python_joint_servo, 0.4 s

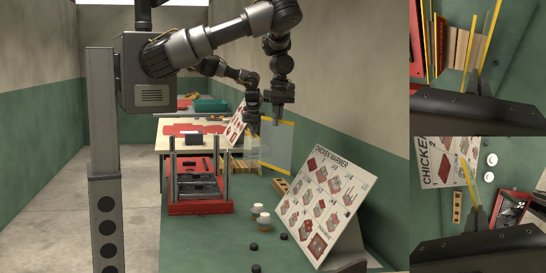R joints 116 26 -120 109 -67 19 69, 494 -215 343, -6 -1 -100, -98 -18 6, 3. L joints 88 24 -115 53 -65 13 21, 660 331 182, 5 -1 -100, 98 -20 5, 4. Torso joints 825. Base. Camera -171 -1440 566, 30 93 -20, 95 -30 0
right.servo_j([2.020, 0.461, -2.096, 1.903, -1.173, 0.333, 1.205])
right.gripper.move(0.003)
left.servo_j([1.534, 0.418, -2.014, 0.919, -1.129, 0.222, 0.362])
left.gripper.move(0.004)
torso.move(0.825)
base.move(0.000, 0.000, 0.000)

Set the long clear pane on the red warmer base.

right.servo_j([2.022, 0.463, -2.095, 1.907, -1.173, 0.333, 1.209])
right.gripper.move(0.000)
left.servo_j([1.555, 0.431, -2.006, 0.947, -1.147, 0.218, 0.370])
left.gripper.move(0.000)
